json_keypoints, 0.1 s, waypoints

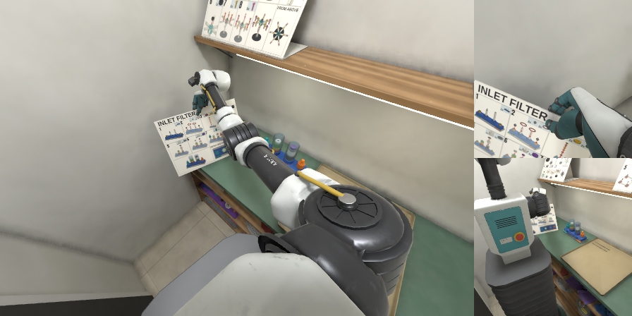R 715 -316 257, 5 39 -92, 99 -15 0, 0, tips 16 39 124, 24 55 125, 7 52 126, -10 40 61, -21 39 55. Base. Head -38 50. Camera 56 -52 720, 50 -39 -77, -62 -79 0
{"arm": {"points": [708.8, -362.3, 367.6, 705.3, -314.3, 257.2, 725.1, -317.2, 257.1], "thumb": [15.7, 39.4, 124.2], "index": [23.6, 55.5, 125.5], "middle": [7.2, 51.6, 125.7], "ring": [-9.8, 39.8, 61.0], "little": [-20.6, 39.2, 54.8]}, "base": [0.0, 0.0, 0.000], "head": [-0.664, 0.872]}

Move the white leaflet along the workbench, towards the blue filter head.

{"arm": {"points": [672.5, -357.9, 383.9, 669.6, -309.9, 273.6, 689.4, -312.9, 273.5], "thumb": [17.5, 55.7, 117.8], "index": [22.2, 47.5, 122.6], "middle": [5.9, 42.9, 121.5], "ring": [-9.7, 40.8, 57.3], "little": [-20.8, 40.2, 52.3]}, "base": [-0.3, -0.2, 0.001], "head": [-0.661, 0.873]}
